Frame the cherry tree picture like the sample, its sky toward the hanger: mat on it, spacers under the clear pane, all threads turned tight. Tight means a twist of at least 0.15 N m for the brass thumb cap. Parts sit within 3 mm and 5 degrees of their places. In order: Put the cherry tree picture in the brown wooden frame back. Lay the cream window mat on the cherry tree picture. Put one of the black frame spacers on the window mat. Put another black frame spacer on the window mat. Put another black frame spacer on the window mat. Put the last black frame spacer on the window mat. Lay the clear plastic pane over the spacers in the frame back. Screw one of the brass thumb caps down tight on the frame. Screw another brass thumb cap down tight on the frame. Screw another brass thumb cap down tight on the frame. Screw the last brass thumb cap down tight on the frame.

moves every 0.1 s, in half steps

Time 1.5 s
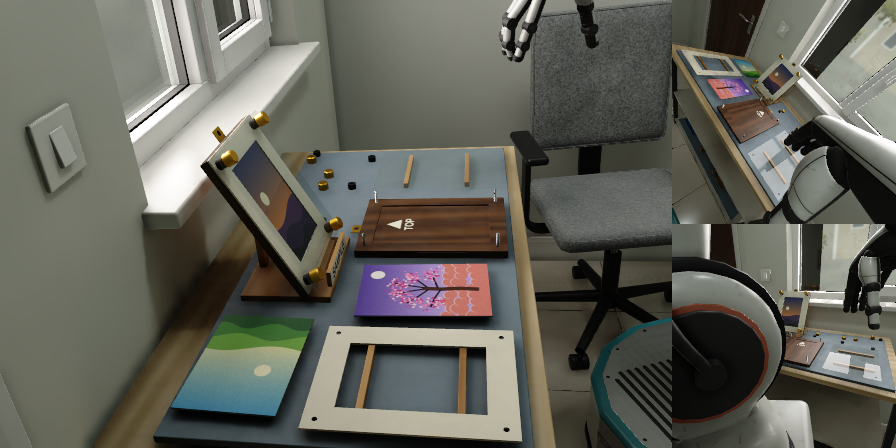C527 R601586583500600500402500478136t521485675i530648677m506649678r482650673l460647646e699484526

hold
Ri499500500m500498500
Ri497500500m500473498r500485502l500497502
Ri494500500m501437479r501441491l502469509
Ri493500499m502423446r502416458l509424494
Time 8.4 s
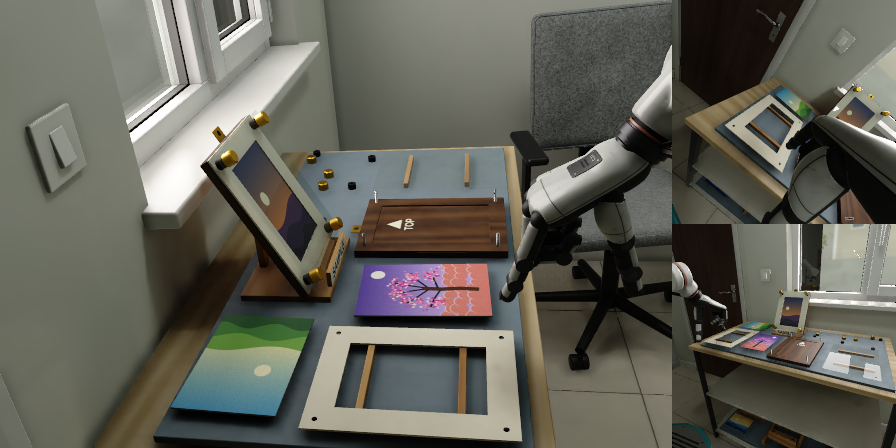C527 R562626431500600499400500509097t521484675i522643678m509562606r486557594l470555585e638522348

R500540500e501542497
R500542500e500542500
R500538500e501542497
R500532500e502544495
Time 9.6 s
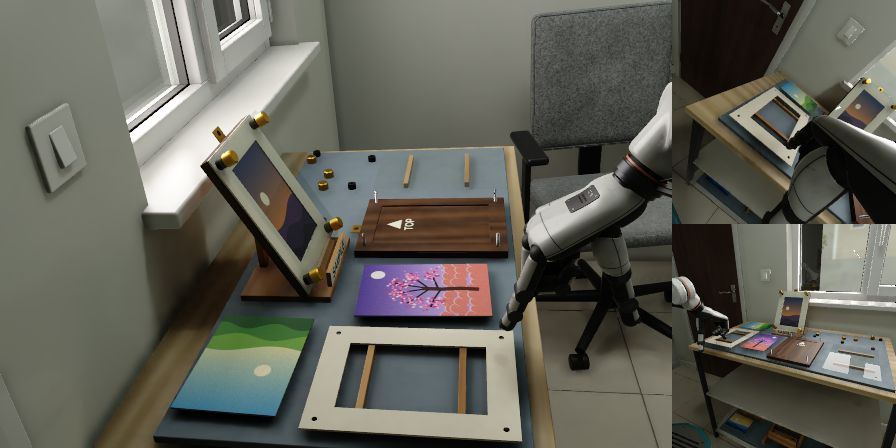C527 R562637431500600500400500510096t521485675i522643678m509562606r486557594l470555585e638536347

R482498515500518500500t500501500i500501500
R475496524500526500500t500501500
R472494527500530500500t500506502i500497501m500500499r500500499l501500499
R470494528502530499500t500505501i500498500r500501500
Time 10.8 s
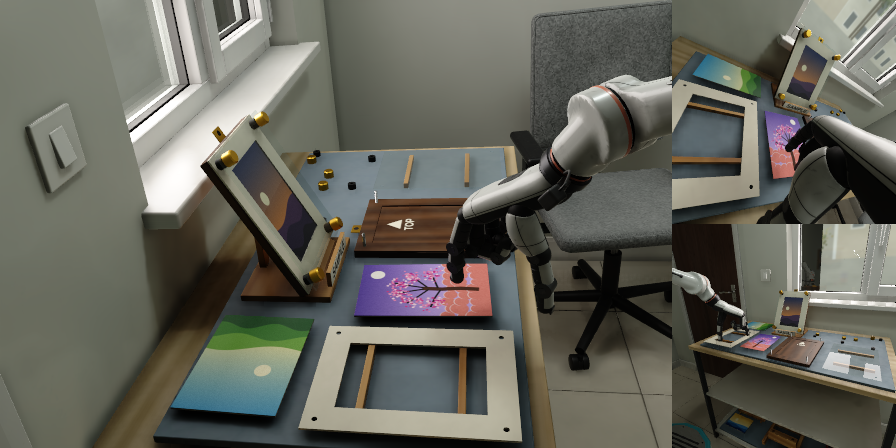C527 R543634449501600498429502570081t521496677i521636678m509562606r486557594l470556585e634534357

R468494529501530502500t500504500i500497500
R470494528501530502500t500505500i500495500
R470494528502532499500t500505500i500495500
R468494529502532499500t500504500i500496500
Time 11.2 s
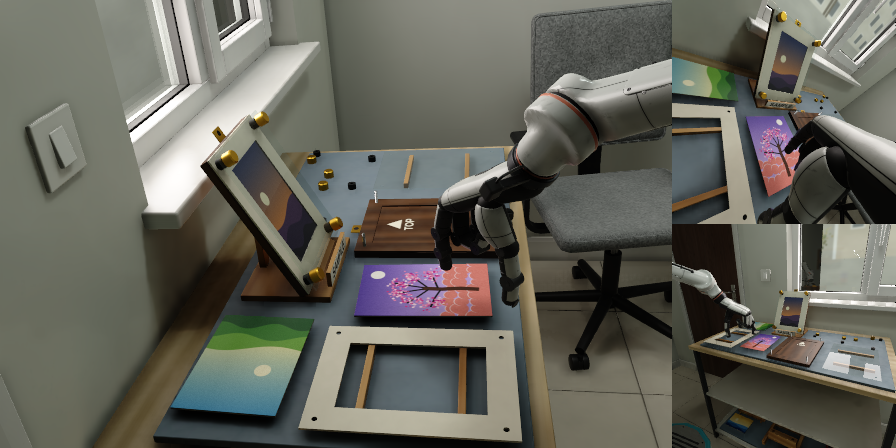C527 R536633455500600497447502585073t522502677i521630678m509562606r486557594l470556585e629534363

R468494529502532499500t500504500i500496500
R470494530502532499500t500504500i500495500
R470492528502532499500t500504500
R468494529502530499500t500504500i500495500
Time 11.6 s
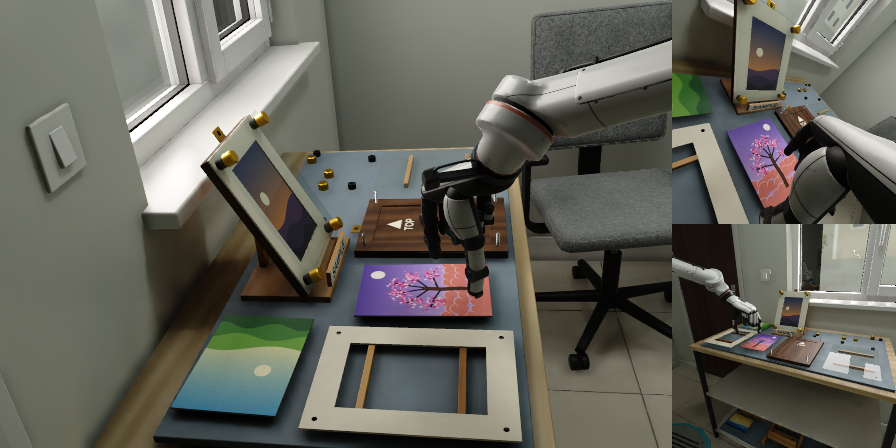C527 R529631462500600498469502595066t522506677i521625678m509562606r486557594l470556585e621535369

R468494529502530499500t500504500i500495500
R470494528502532499500t500504500i500495500
R470494528502532499500t500505500i500495500
R470494528500530500500i500495500
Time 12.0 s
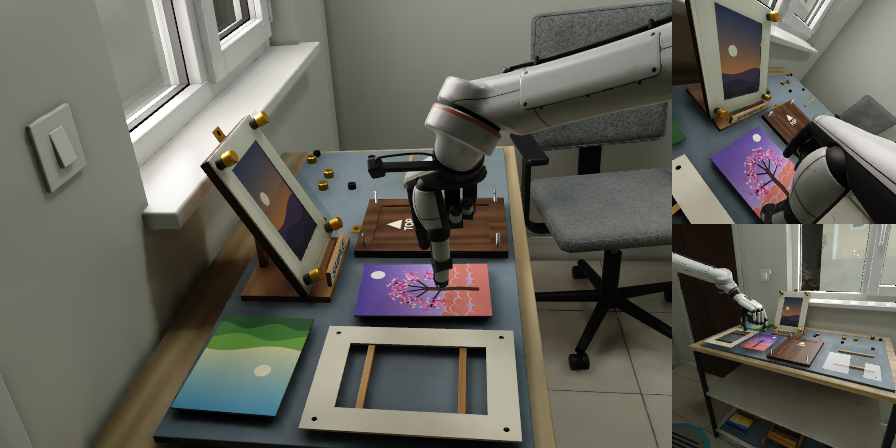C527 R522630468500600498493502600058t522512677i521619678m509562606r486557594l470556585e611538376

R469496526500528500500t500504500i500495500
R466498525500526500500t500504500i500495500
R461502522500522500500t500504500
R452506521502516499500t500504500
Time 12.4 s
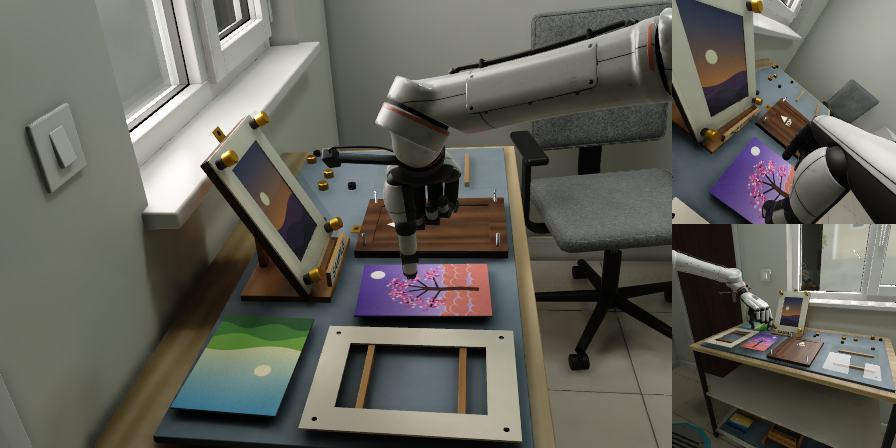C527 R514630474500600498512502599050t522516677i521613678m509562606r486557594l470556585e600543383

R441512519502510499500t499500500i500499500
R437518514500504500500t500506500i500493500m500500498r500500498l500500499
R445518511t500502500i500500499m500500499r500500499l501500500
R458512509t500505500i500497500l501500499
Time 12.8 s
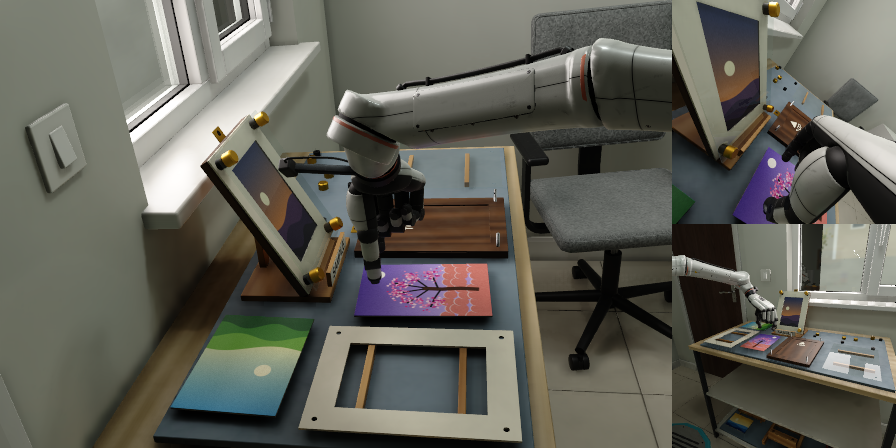C527 R501634477501600498515502599045t521520677i521610678m509562605r486557593l470556584e588551389

R474506505t500499500i500504500m500500501r500500501l500500501
R487502500t500499500
Rt500499500
hold
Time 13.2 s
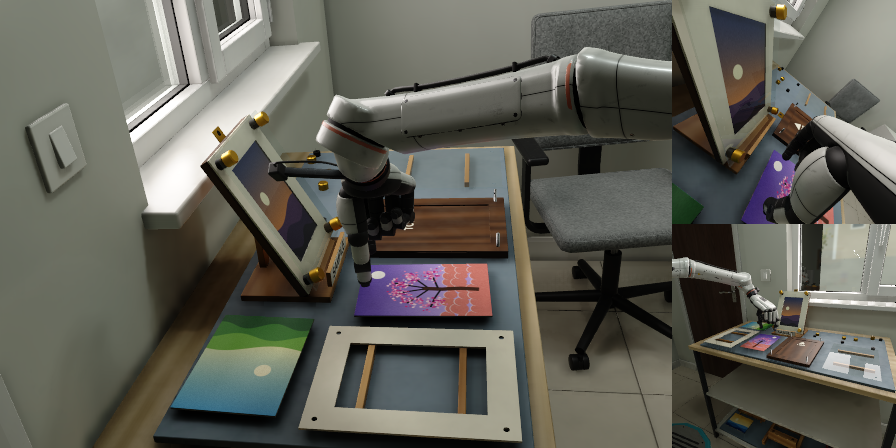C527 R498635478500600498515502599047t521520677i521613678m509562605r486557594l469556585e585554390

Rl501500500
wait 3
R501496497
hold
hold
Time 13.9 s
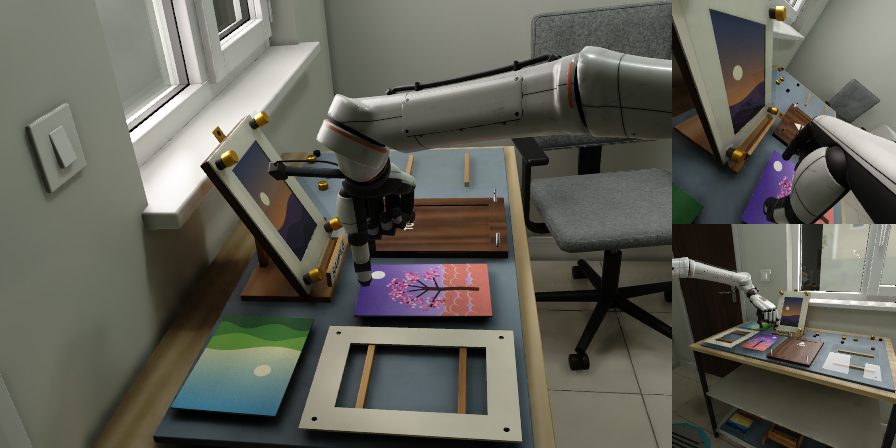C527 R498635477500600498515502599047t521520677i521613678m509562605r486557594l470556585e585554390

hold
R483514506500502500500
R466530512
R464542511
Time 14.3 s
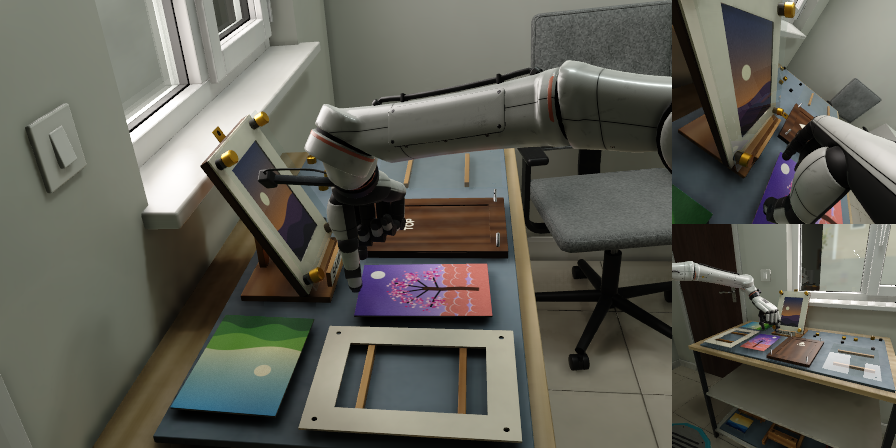C527 R493639479500600498516502599047t521520677i521613678m509562605r486557594l470556585e581557392

R471540508
R484534504
R494528502
R500522500
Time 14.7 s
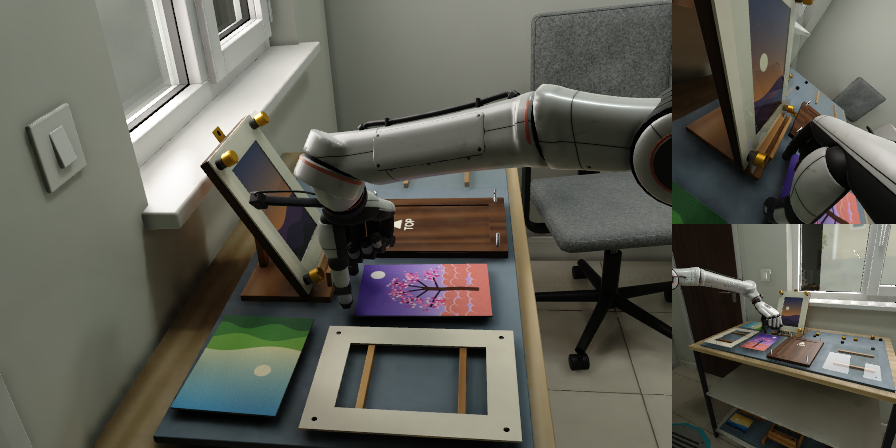C527 R490647480500600498516502599047t521520677i521613678m509562605r486557594l470556585e577562394

R502516499
hold
R502500499
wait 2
R501500497
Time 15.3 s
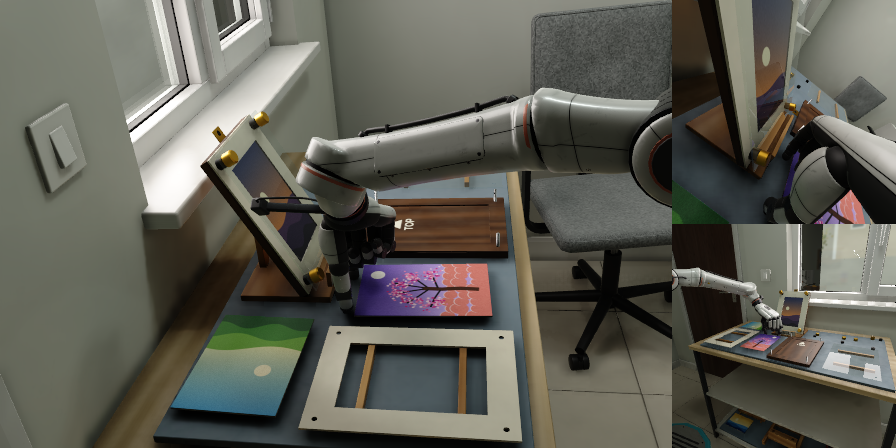C527 R490649480500600498516502599047t521520677i521613678m509562605r486557594l470556585e577562394

R501502497
hold
hold
R506494498
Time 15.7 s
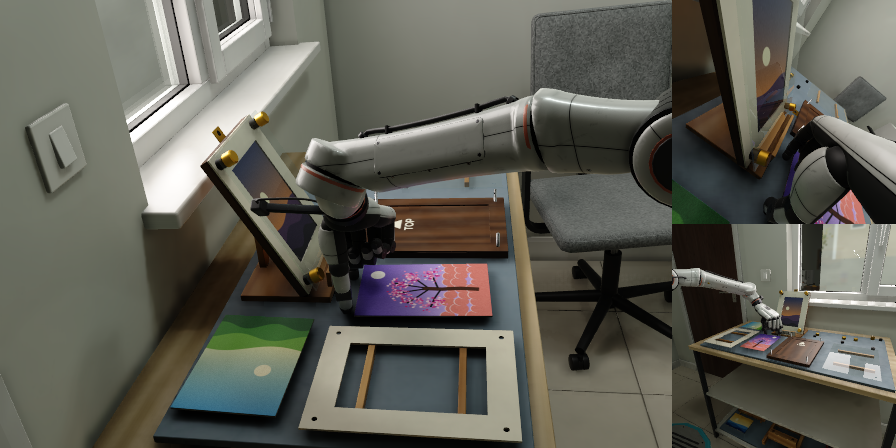C527 R490649480500600498516502599047t521520677i521613678m509562605r486557594l470556585e577562394

R512488498
R518486498
R524490496
R530494494
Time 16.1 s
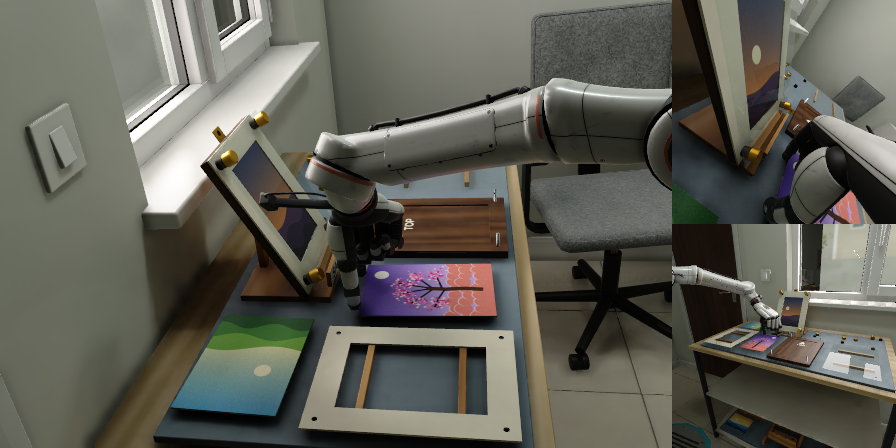C527 R494647479500600498516502599047t521520677i521613678m509562605r486557594l470556585e579559393

R531496493
R531494493
R533494492
R533494492
